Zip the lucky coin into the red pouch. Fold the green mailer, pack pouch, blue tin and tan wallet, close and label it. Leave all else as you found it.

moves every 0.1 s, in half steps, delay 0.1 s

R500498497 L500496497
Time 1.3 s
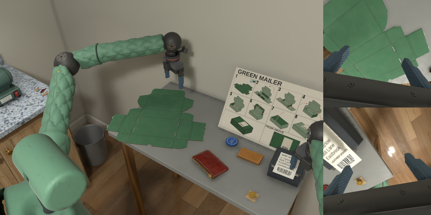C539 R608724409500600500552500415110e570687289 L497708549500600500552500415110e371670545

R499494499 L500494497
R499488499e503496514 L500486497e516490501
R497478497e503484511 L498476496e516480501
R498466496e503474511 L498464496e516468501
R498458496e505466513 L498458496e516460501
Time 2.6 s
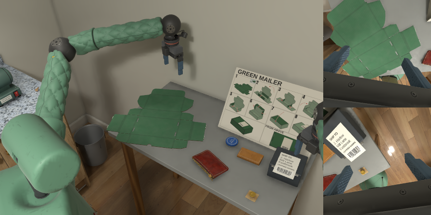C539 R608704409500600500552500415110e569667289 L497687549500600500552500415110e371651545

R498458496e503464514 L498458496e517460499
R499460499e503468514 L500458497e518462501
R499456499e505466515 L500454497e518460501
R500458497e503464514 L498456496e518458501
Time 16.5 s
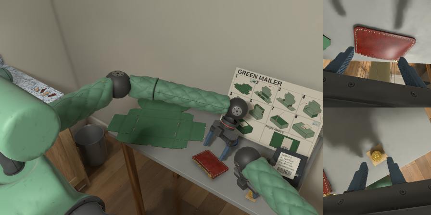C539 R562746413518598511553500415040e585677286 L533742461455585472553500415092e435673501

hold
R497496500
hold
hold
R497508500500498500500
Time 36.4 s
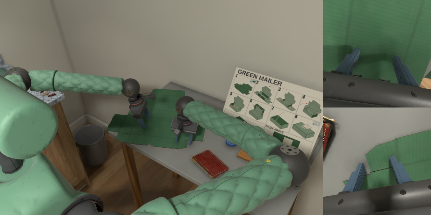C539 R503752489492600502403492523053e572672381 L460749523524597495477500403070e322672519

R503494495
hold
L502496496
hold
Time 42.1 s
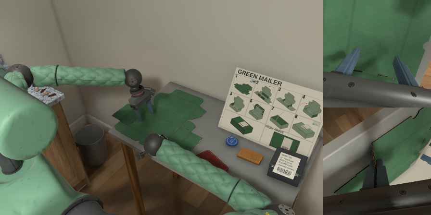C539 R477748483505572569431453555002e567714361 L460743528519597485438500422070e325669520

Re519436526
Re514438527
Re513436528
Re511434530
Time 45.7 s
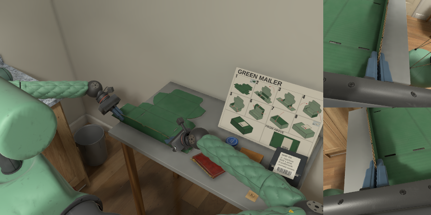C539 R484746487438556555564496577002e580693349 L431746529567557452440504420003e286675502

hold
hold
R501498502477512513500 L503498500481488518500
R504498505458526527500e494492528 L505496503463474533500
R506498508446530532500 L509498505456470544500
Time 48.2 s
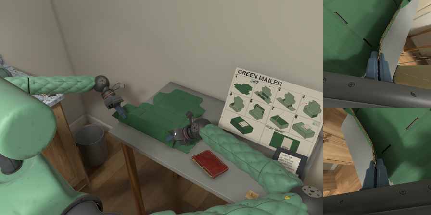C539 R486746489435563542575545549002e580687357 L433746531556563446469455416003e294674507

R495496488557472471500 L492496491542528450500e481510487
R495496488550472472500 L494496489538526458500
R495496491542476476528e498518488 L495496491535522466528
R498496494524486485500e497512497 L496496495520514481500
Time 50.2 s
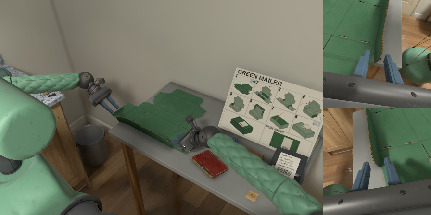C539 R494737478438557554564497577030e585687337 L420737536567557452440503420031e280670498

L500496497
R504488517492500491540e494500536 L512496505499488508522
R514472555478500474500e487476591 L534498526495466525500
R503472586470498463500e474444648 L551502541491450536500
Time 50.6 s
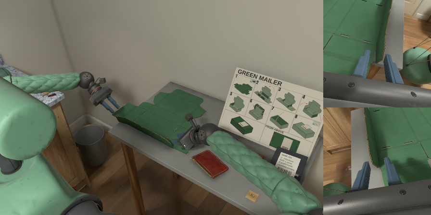C539 R495735483443565550564497577030e584685344 L423737539567562458449498414031e281670499

R473492597464498460500 L555504545490446539500
R447514593464500460500 L551504543490446539500
R438522585465500461500e419478678 L549500540490448539500e564490540
R439532574470500463500e407496661 L548498536492448538500
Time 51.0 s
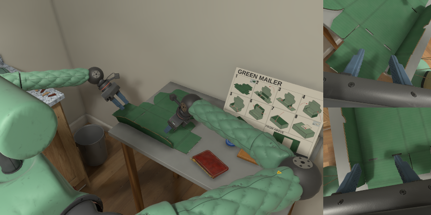C539 R488736501461586532562499578070e577674372 L433739548561575475483482403053e288669504

R441558561473500468500 L550496536492446540500
R450568546478500474500 L550498539490444542500
R472546523489500486500 L550502539490444542500
L550504539492444543500
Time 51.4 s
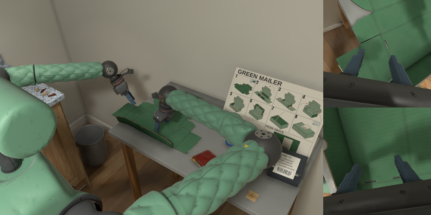C539 R477748514480597515562501578070e559673399 L444739557543590490527477407053e302666512

L546512534492444543500
L538524528490446542500e624496538
L518548516492450538500e605504527
L505558506494458531500e589512520
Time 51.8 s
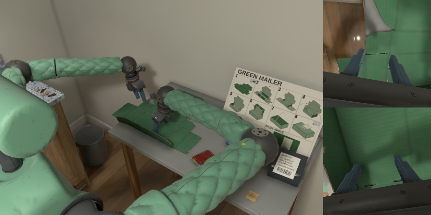C539 R477748514481597515562500578070e557673402 L453744564517598495567485427053e324663520

L497540500496476517500e556516511
Le529514504
hold
L499494496501500502500
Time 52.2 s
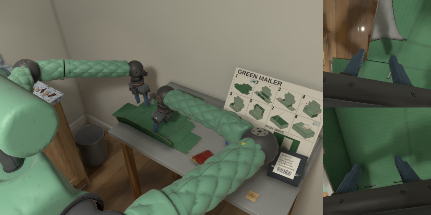C539 R477748514481597515562500578070e557673402 L452751565508600494578491438053e333664523

hold
L503496497
hold
hold
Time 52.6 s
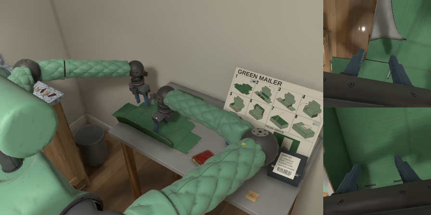C539 R477749514481597515562500578070e557673402 L453751565507600495578492438053e334664523

R499498498 L499498498
L500498500
R499498498
hold
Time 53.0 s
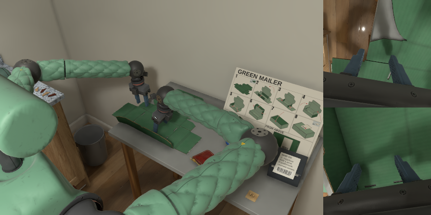C539 R477749514481597515562500578070e557674402 L453751565507600495578491438053e334665523

hold
R500508500 L502502499500502500500
R498520501500502500500 L506508501500504500500
R497530500 L507508499
R497526500502502499500 L506506495
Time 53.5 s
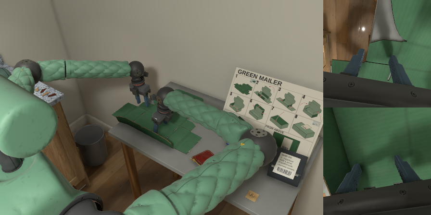C539 R476752515481597515563500578070e556676403 L453753566507600495577491437053e335665523

R497516497502502499500 L506502492
L508498491
L508488494
L505480493
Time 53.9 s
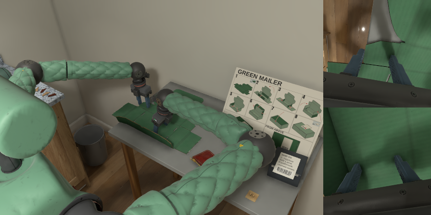C539 R477753515482597515563500577070e556676403 L454754565507600495577491437053e336666523

L506472492
L510468490
L514464486
L517462483
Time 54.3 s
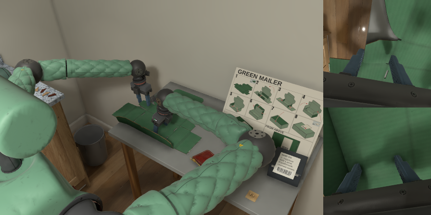C539 R477753515482597515563500577070e556676403 L455748564506600495577492437054e336664523

L520466481e525492505
L520472481497502497500
L506490492492502491500
L488512507486500483500
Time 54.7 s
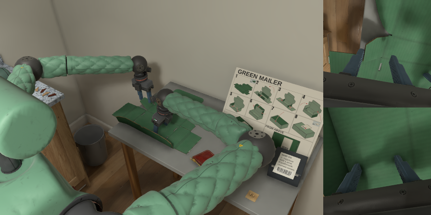C539 R477753515482597515563500577070e556676403 L458742562507600494577491437054e336662523

L474524519480500475500
L472522520476500471487
L477522516475500469500
L486524509473500468500
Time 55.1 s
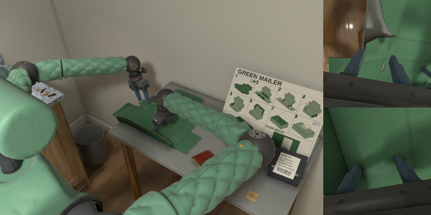C539 R477753515482597515563500577070e556676403 L454746565521596482574472439053e330667522

L500514497474502478500e512538498
Re491512508 L512500490474508490492e541526505
L521484488472516507500e584514517
L515480490468522521500
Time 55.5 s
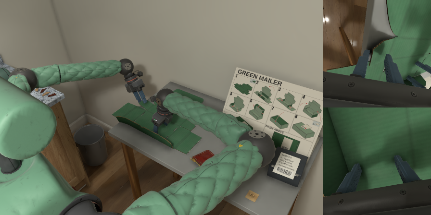C539 R477753515482597515563500577070e556676403 L454750565535586463567450445032e329674521

L521480488467526529500
L521488485468526534500
L522498482473526533500
L522504482477522532468
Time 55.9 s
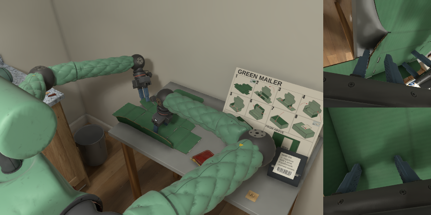C539 R477753515482597515564500577070e556676403 L458747564508578438567450446032e357675524

L514504489487514521500
L505498493
hold
L497496497
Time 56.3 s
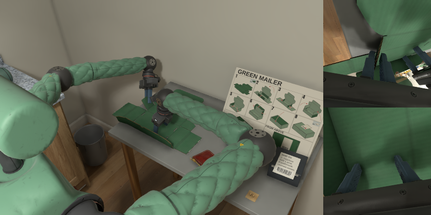C539 R477753515482597515563500577070e556675403 L460748562494572431568452444003e366677524

hold
hold
hold
L495494497507502474500e474504500
L489490493515504449500
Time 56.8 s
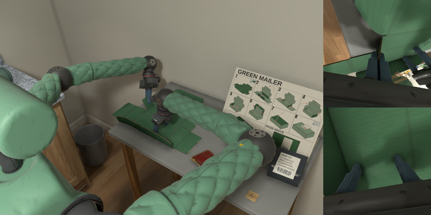C539 R477753515482597515563500577070e556676403 L460748562493572431568453444002e366676524

L484490493516506438500
L485490494517510439500
L488492492518516436500
L488492492522520435500e430528485
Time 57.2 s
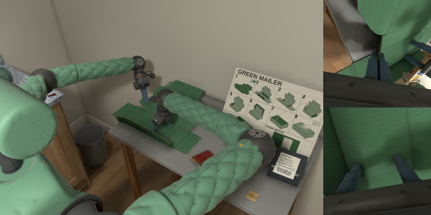C539 R476753515482597515563500578070e556676403 L458747561521576438543436436003e345678523

L490492490525524436500e439530483
L490494490524526438500e452534483
L491494492526530440500e465538482
L491496492527536442500e479540484
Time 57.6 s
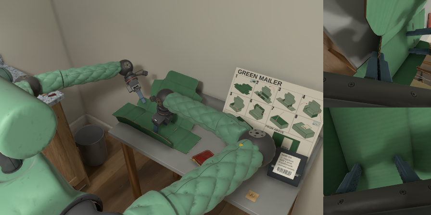C539 R476753515481597515562500578070e556676403 L456746560546570445503437422003e328683519

L491496492530538445500e489538486
L492496491534540446500
L494494492537542451500
L494494492538540455500
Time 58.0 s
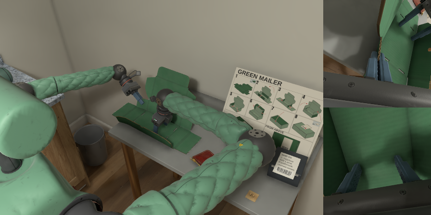C539 R476753515481597515562500578070e556676403 L454746559559560445461461416003e321690515

L494496489539530463500
L493496488537518470510e482510491
L495494491524510483508e491504495
L498496494
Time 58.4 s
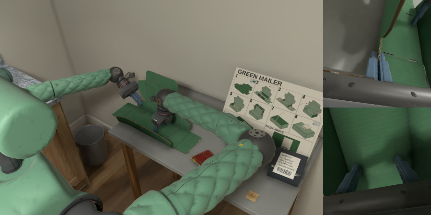C539 R476753515481597515562500578070e556676403 L453746558564556448438499421003e316693512

hold
L501496494500502500500
hold
L502496493499502498500
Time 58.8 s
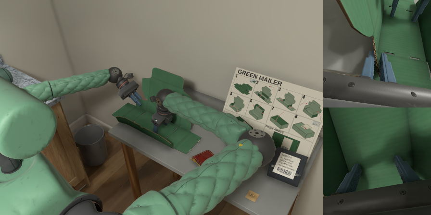C539 R476753515481597515562500578070e556676403 L453746558565557450437504422012e315693512

L514492483492502494500
L528490472485502489500
L541488461480502485500
L544488459482502484500
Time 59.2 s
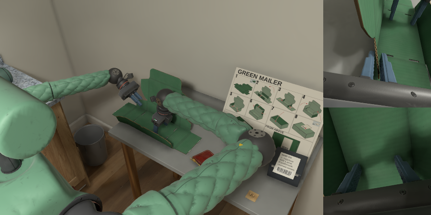C539 R477753515482597515563500577070e556676403 L454745557567552448437503422013e316695512

L531494469488504489500
L513496484495502494489
hold
hold
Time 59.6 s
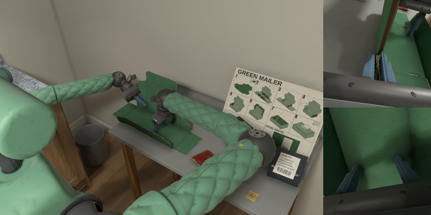C539 R477753515482597515563500577070e556676403 L460744552571542444437501422003e318700511

hold
L502500493498502501500
hold
hold
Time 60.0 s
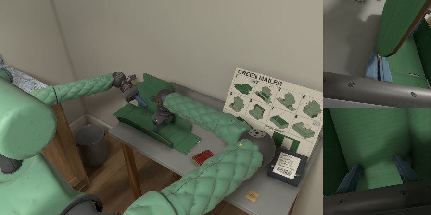C539 R477753515482597515563500577070e556676403 L460744552571542443437501423003e319700511

R500472497496502495460
R505432491492502491460
R511408470491500489460e504438507
R520416442490500488460
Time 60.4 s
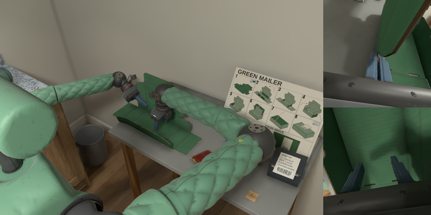C539 R478743513487599510564500577034e556667404 L460744552570542442436500423003e319700511

R528438420490500488465
R531460405490502488500
R523478396489502486500e527470467
R513490393489500486500e524476470 Le517502504
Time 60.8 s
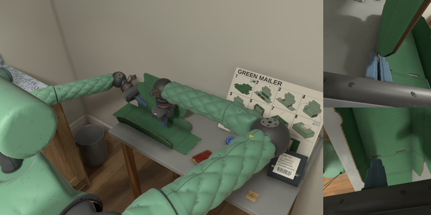C539 R483734497495600505564500577000e562660398 L460744551570542442436500423003e319700511

R496508394e523494468
R487524402
R486556436
R495568481498500501520
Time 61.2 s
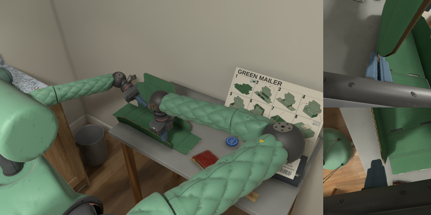C539 R482737477500600501564499577000e568657389 L460744551570542442437500423003e318700512

R512556518
R530518543500500500540
R525498547e485502520
R510498541500500500521
